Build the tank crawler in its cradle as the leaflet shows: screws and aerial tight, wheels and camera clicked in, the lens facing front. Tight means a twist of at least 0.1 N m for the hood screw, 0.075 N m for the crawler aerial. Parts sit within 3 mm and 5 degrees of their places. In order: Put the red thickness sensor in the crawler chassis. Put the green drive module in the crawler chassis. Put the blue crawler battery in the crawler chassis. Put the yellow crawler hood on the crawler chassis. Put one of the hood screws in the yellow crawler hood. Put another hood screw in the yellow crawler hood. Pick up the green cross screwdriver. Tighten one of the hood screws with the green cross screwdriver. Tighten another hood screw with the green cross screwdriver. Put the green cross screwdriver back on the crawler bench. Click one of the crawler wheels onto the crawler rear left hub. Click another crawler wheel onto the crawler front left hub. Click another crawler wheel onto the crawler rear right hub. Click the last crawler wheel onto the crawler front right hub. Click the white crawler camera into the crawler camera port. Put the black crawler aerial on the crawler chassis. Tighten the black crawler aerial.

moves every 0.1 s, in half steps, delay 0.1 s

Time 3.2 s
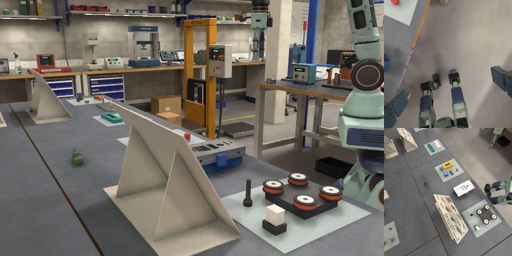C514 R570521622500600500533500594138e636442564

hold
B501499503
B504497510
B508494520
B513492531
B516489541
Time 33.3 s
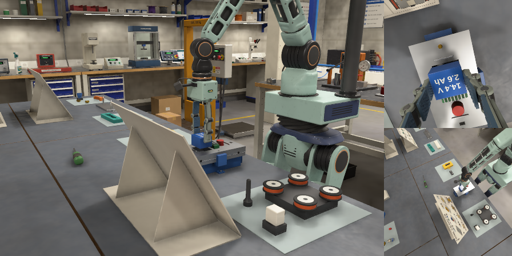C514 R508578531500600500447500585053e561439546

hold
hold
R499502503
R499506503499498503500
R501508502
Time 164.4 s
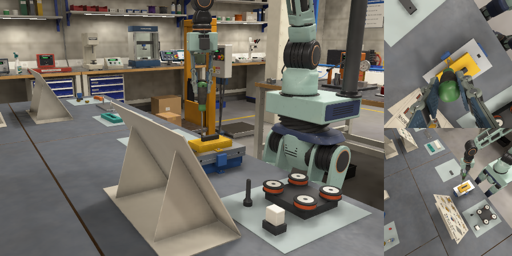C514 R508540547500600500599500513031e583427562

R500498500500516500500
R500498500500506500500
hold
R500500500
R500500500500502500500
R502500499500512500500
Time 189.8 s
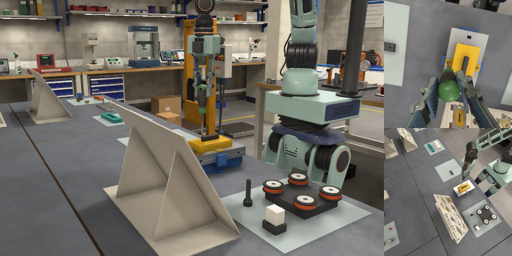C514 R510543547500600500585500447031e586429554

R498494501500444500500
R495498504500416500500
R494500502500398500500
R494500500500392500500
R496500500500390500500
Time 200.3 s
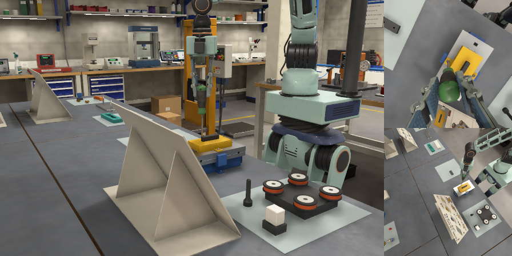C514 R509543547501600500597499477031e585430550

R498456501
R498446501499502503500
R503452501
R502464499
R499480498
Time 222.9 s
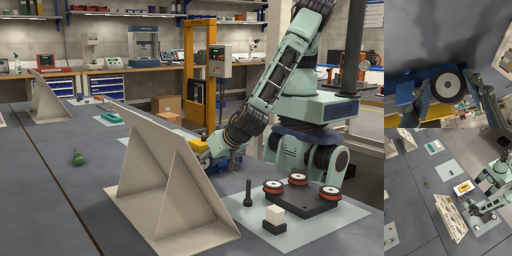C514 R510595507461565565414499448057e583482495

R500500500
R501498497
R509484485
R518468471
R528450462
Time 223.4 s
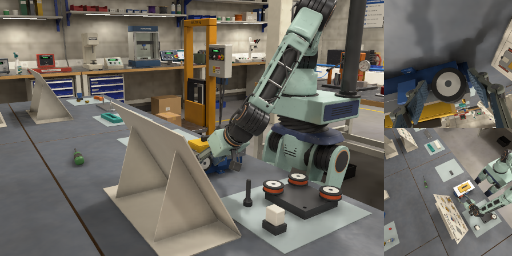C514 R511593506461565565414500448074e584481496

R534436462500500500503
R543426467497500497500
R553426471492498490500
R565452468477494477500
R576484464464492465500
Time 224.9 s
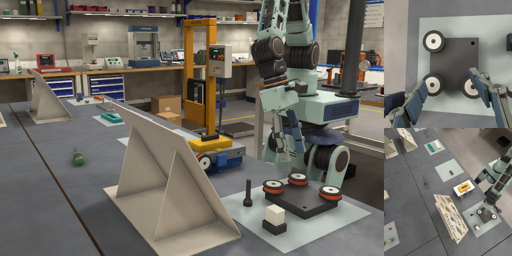C514 R571574473530593480434505425076e570440538

R562514467469494474500
R555524470479496481500
R546534476488498488500
R538540482492500492500
R532540484
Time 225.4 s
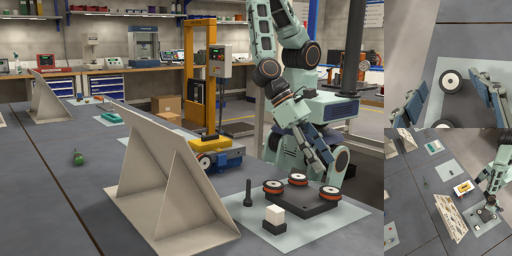C514 R587579465550578462440500420076e550451539

R525534487
R515520494
hold
hold
hold
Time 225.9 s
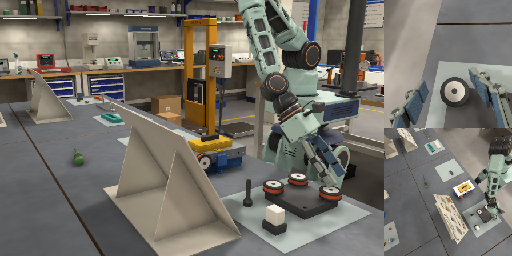C514 R593586462551577461439500420077e544459536

R495516498
R491532495
R493538494
R497536497e482532488
R498532501e485528489
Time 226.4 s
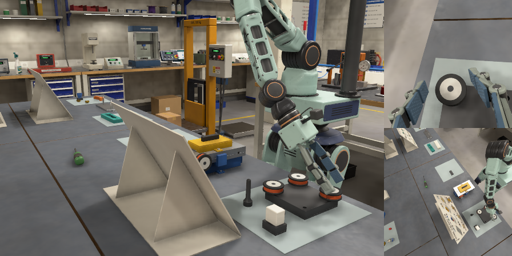C514 R591591461551577461440500420076e540464534

R498528501
R498518501
R500506500
hold
R500500500500500500460
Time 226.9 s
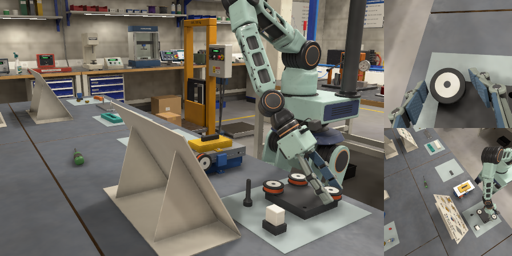C514 R591597461551576461439500420076e537470532

R500500500500500500460
R500500500500500500460
R501500502500500500460
R502502504502500499460
R500504500504500498490
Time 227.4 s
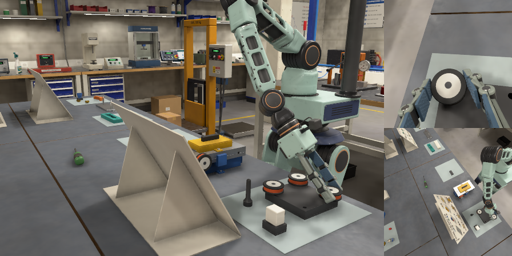C514 R591597461551576460439499420057e536470533

R500504500502500499490
R500504500502500499490
hold
hold
hold
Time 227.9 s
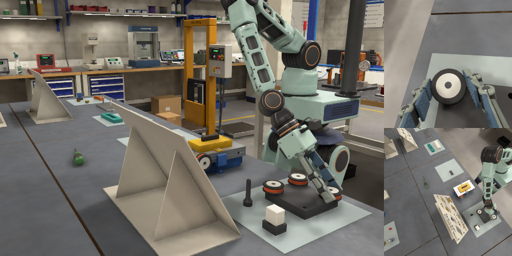C514 R591597461551576460439499420056e537470533

hold
R500486500
R500466500
R501448502
R498444505502500504500
R488452518510502509500
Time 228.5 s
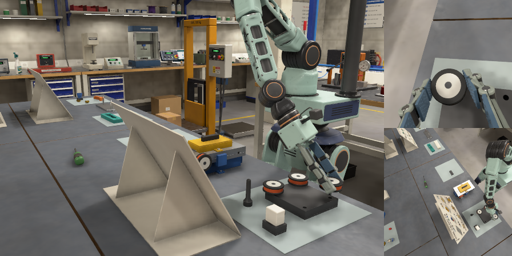C514 R591589462551577461439500421056e541463534

R478464531520504516500
R471480540524506520500
R468494544527506523500
R467500544530506524500
R467500544528506525500
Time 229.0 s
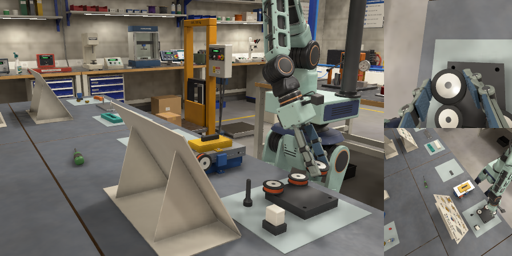C514 R584582471535590475435504424056e564445534

R465500545528506525500
R464500548528506525500
R465500545528506525500
R465498545528506525500
R465498545529506527500e566504477
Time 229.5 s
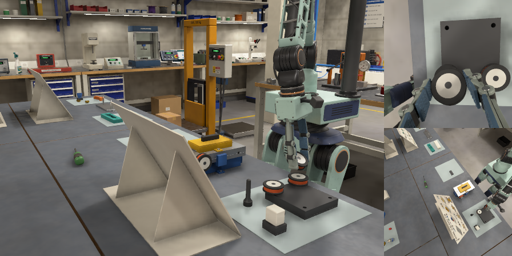C514 R575582484513599498429507430056e584440530

R465500545529506527500
R466500547529506527500
R464498548528508525500
R465498545528506525500
R465498545528506525500
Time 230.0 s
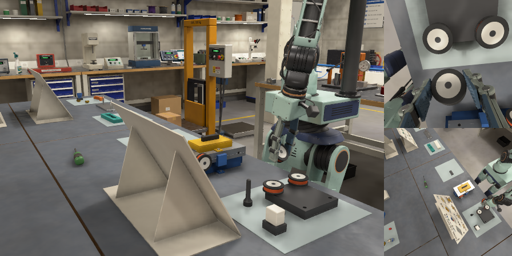C514 R565581496491597523423507437056e598442525

R465498545528506525500
R466498547528506525500
R465498545528506525500e541540459
R467498544528506525500
R467498546528506525500
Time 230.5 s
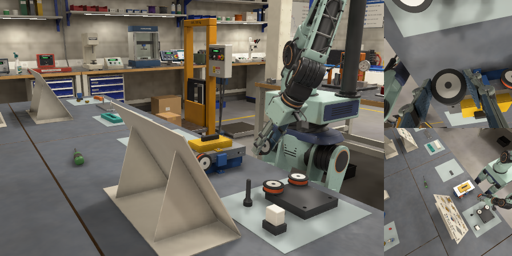C514 R556581509472583548418505443056e608450515

R467502544526506526500
R471522540522506521500
R480544530518504516500
R487558516510502509500
R495560509503500503500
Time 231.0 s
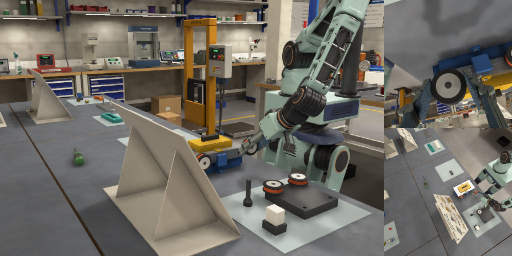C514 R548587519460565565415500448056e614466503

R493540514
R490520517
R493506514
hold
hold
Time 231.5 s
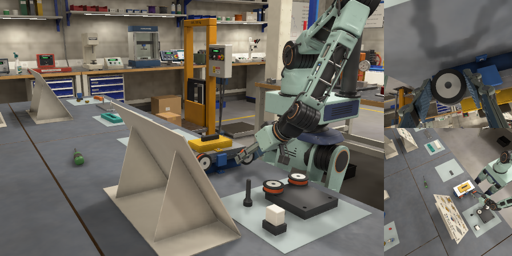C514 R546595522460564565415500448056e613474498

hold
R497500508500496500500
R492500516499494498500e510498502
R490498517e505498502
R491498515e498498501
R490500517e496498500
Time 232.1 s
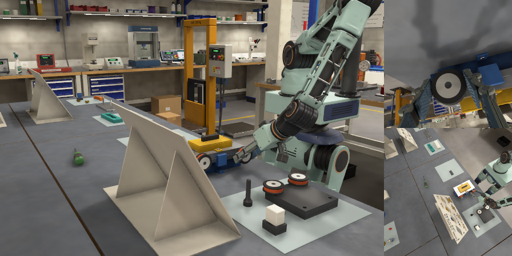C514 R545595525459565564416500446056e614473498

R487498521
R488498518
R491498515
R490498513
R493498509501500502500
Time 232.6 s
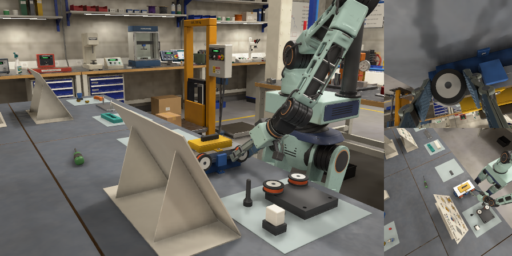C514 R543595528459565563416500445056e613473498

R498498501
R502498495
R503498492
hold
hold
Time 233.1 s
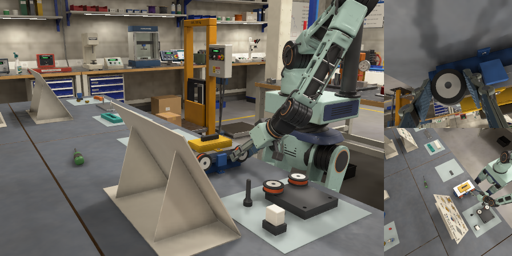C514 R543595528459565564416500446056e613473498

hold
R501498497
R499500498500498500517
hold
hold
R500500500
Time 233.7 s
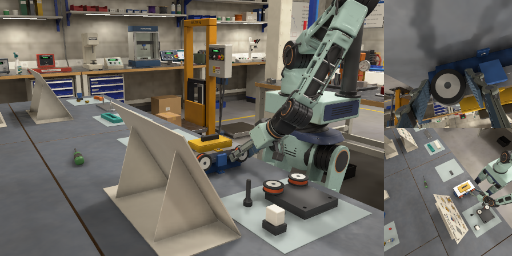C514 R543595528459565564416500445069e613473498

R502496499
R512484486
R520468470
R522446460
R520430459499502503503
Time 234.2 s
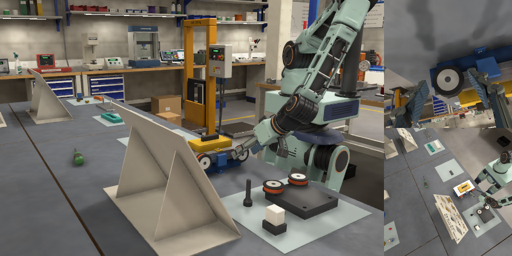C514 R546590524459565564416500445073e614470500

R515424463496508506500
R508426468492514512500
R505452470484526524500e524486516
R506484474477538533500
R505500472473544539500
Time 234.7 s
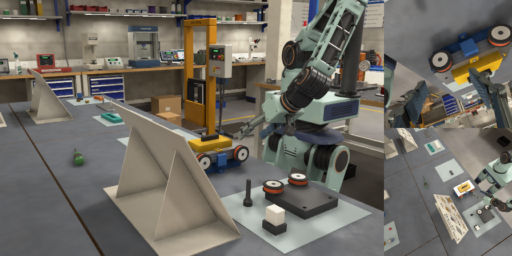C514 R549573514459566563410483459076e618459508

R504502472472546542500
R505500472470546541500
R507500471470546541500
R507500469470546541500
R506502467471546540500e533532491
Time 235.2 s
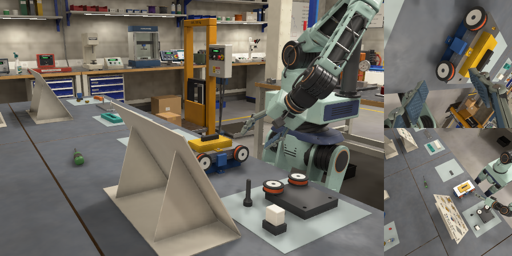C514 R551573506461568562418444510076e625465506

R506502467471548540500e530536489
R506500463471548538500e526534489
R506500463472548538500
R508502462472548538500
R508502462471548538500
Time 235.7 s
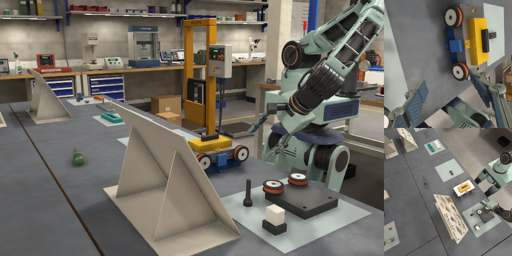C514 R552573496463571560459429558076e633474503

R507500465471546538500
R508500466471548540500
R508500466472550538500
R505500470473550535500
R504502474474550537500e514540492
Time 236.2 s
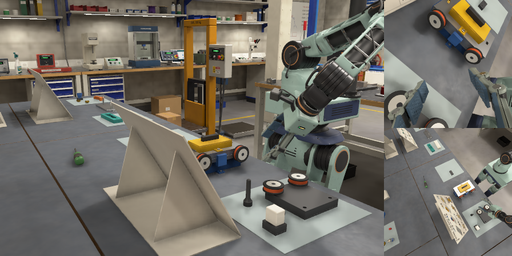C514 R554573486464573558517444581076e638484501

R505502476472550538500e517540495
R505500476472550538500
R504500479473548535500
R504502479476544532500
R504508479479538526500
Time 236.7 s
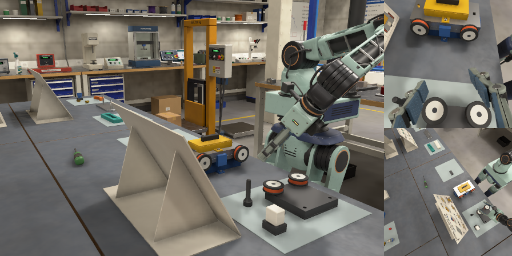C514 R556573480465576555568480570076e641493499

R503518477483532522500
R504534474489522515500
R505546472493512509500
R504546474
R505540481
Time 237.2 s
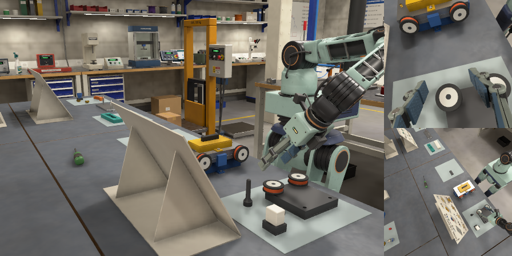C514 R557581473465576554584500554076e640502497

R502524490e496520495
hold
R500500500
hold
R499502498
R495514498
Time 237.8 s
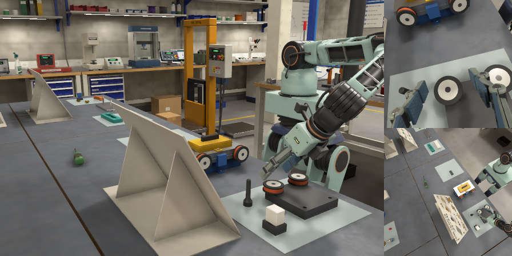C514 R557586471465577554584500554076e639507495

R488530498500502500500
R491536499
R496536500
R497532499
R500528500
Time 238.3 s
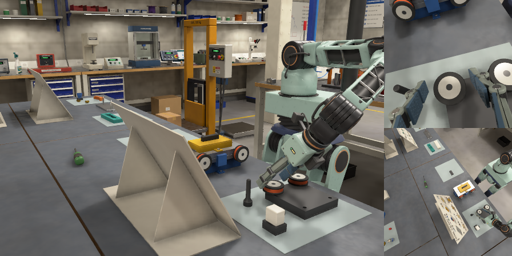C514 R556593470466576555584500554076e636511494

R500518500
hold
hold
R500500500498500501460
R500500500498500501460
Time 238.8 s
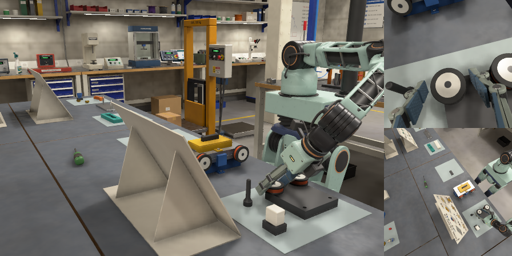C514 R556597471466577555584499554077e635513493

R500500500500500500460
R497502499500500500460
R497504499498500501460
R498504501498500501490
R498504501500500500490
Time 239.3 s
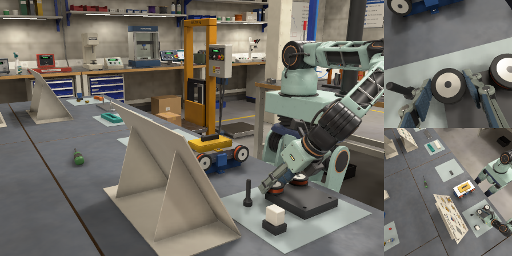C514 R556596471466577554584500554056e635512494

R497504499500500500490
hold
hold
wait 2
R498486501
R498464501
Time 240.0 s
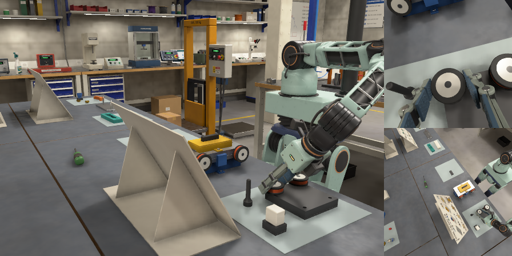C514 R556596470466577554585499553056e635512493

R500444500e511476506
R497436503497500499500
R478440525489500494500
R455446547479500487500
R443456561473500481500
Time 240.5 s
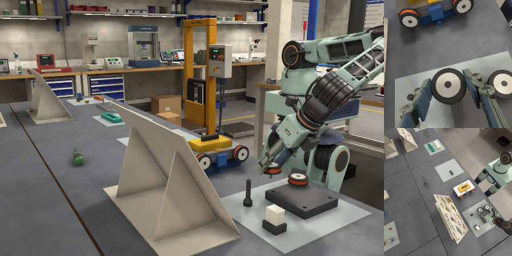C514 R552582474469582549584500554056e638502496

R440464564470500480500
R441468566470500480500e449404517
R437468568470500480500
R436468566469500483500
R438468565469502483500
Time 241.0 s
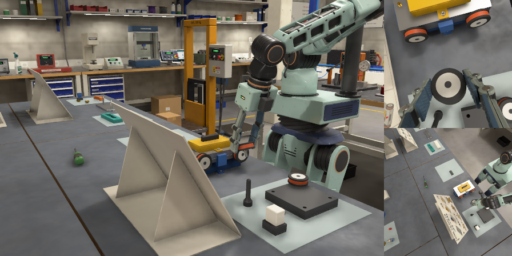C514 R535572492486597522584500554056e625474500

R439468567470502480500e393420539
R437470568470500480500e384434544
R437476568468500481500e378448549
R439480567468500481500e374464551
R438486565468500481500e373482549
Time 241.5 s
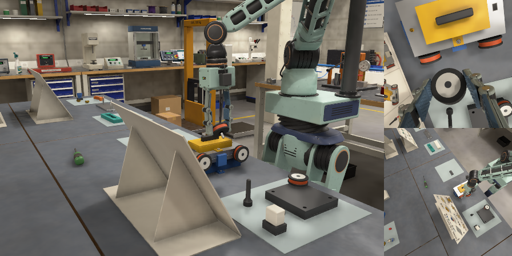C514 R518565511505600492585500553056e595453512

R436490566468500481500e369500549
R436496570468500481500e368516551
R436498570468500481500e367532556
R438502569468502481500e368544562
R438508569470502480500e372558571
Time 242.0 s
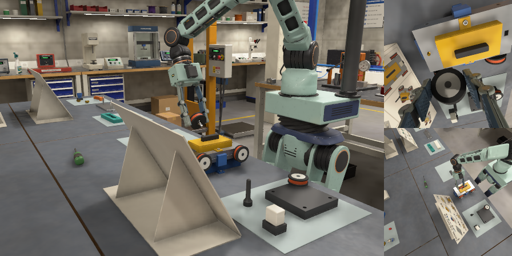C514 R501563529524590463584500554056e558455526

R436524570468502481500e372574582
R439540571469502483500e379592590
R445554564471502484500
R452566557477502486500
R468574537484502492500
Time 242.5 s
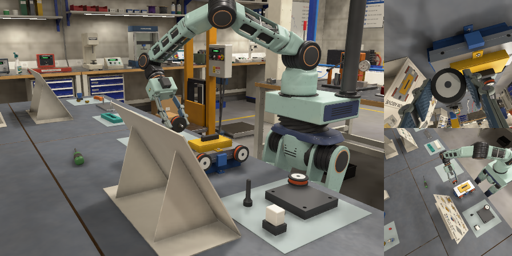C514 R485573548539570440584499554056e525477548

R484578518490502496500
R494576502
R502568495e488546498
R509544485
R513520479
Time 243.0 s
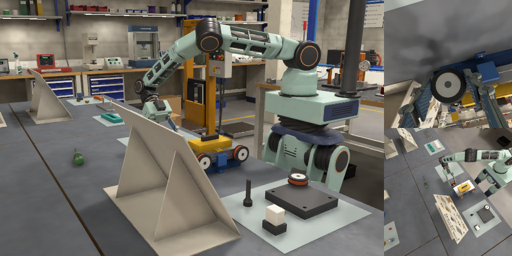C514 R482593550541564435585500553056e515497559

R509508485
hold
hold
R501498502
R502498499
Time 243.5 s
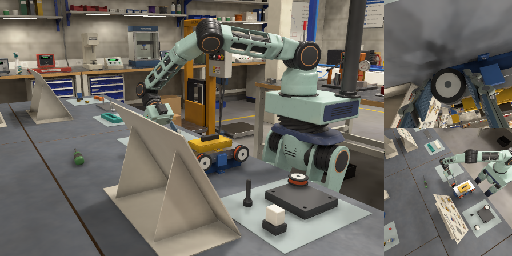C514 R483595548541564435585500553056e515498556

R507498497
R514498492500498500500
R514498487
R511500485
R510500483
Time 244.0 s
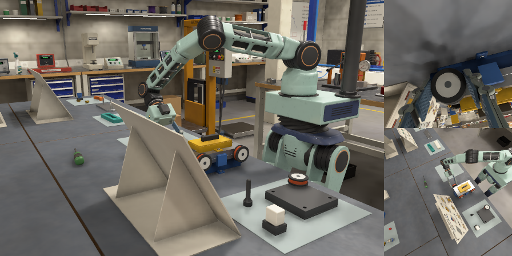C514 R486595546541565436584500554056e516496555

R514498481
R512498482499500498500
R511498485
hold
hold
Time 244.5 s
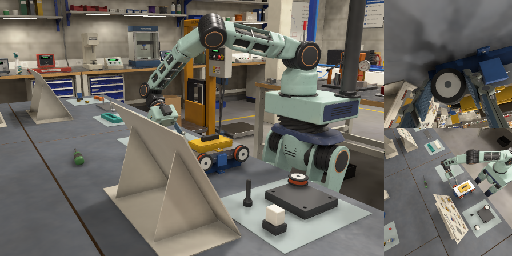C514 R488595543541565436584500554056e517494552

R502498499
R497498508
R498498510
hold
hold
